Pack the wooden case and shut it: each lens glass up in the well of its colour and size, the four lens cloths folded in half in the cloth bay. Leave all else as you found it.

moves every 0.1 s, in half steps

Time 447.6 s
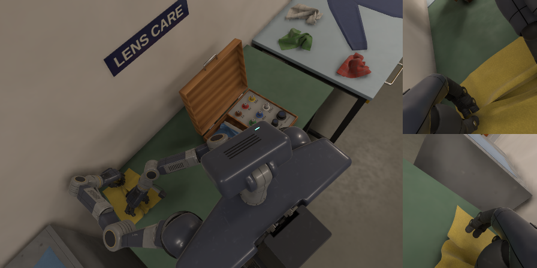C561 R392804317487598488428482433062t515510624i524586626m506587626r490540566l478540559e490751365 L363806347500600500432500427000t516459623i523445625m506445624r490457556l478458551e398745279

R512506508t500490500
Rt500490500
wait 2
Rt500490499
hold
Rt501490499
Rt500492500m500498500
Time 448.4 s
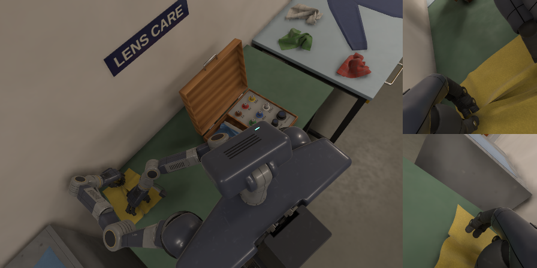C561 R393804318487598488428482433064t515507624i524586626m506587626r490540566l478540559e491752365 L363806347500600500432500427000t516459623i523445625m506445624r490457556l478458551e398745279

R507504502t500506501i500492500m500490500
R507500502t500509501i500490500m500488500
R507496502t500509500i500490500m500488500
R504490499500500500500t500509499m500494499
R502488499502500499500t500504500i500497500m500499500
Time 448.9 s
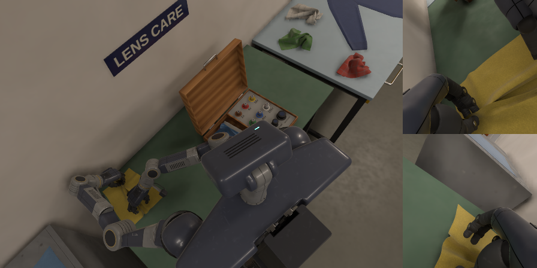C561 R393803318488599489427483433041t515518624i524575626m506573625r490540566l478540559e491752366 L363806347500600500432500427000t516459623i523445625m506445624r490457556l478458551e398745279

R499490498505500496500t501506499i499493499m500495499r500500499l501500499
R500494497505500493500t500503500i500496499m500498500r500500501l501499500
R499494496505498493500t500507499i499495499m500496499r499500500
R500494497506498495500t500499500i500501500m500501500r500500501
R500494497506500495500t500500501
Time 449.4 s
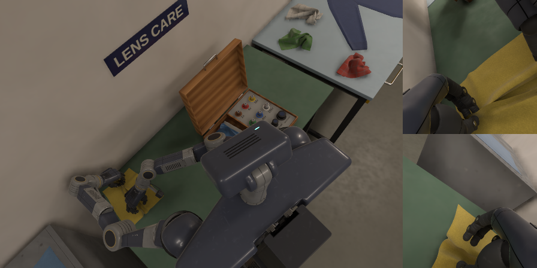C561 R393802318493600493427490432032t515523624i523570625m506570625r490540566l479539559e487748364 L363806347500600500432500427000t516459623i523445625m506445624r490457556l478458551e398745279

R500496497506500492500t500499501i500501501
R499496496506498492500
R499498496506498495500
R500500497505500496500
R503506497503500497500
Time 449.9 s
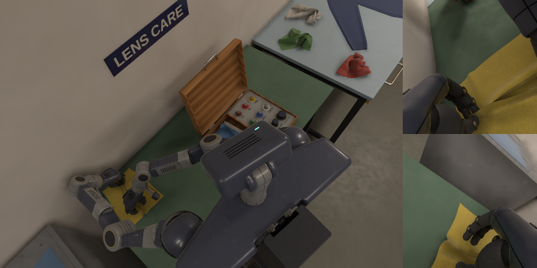C561 R392802317499600498427498431033t515523625i523571626m506571625r490540566l479539559e483744360 L363806347500600500432500427000t516459623i523445625m506445624r490457556l478458551e398745279

R503510500
R503510500502500499500
R504510499
R503506497
R503504500
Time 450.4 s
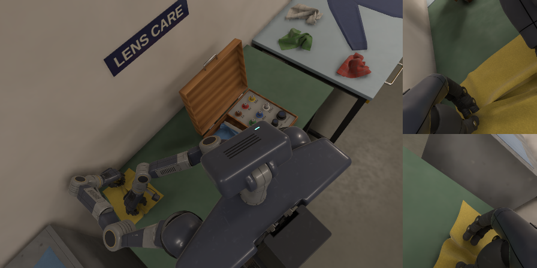C561 R392805317500600499427500431033t515523625i523571626m506571625r490540566l479539559e483744358 L363806347500600500432500427000t516459623i523445625m506445624r490457556l478458551e398745279

hold
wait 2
R503500500
R502502499500500503500
R503504497
R503502497
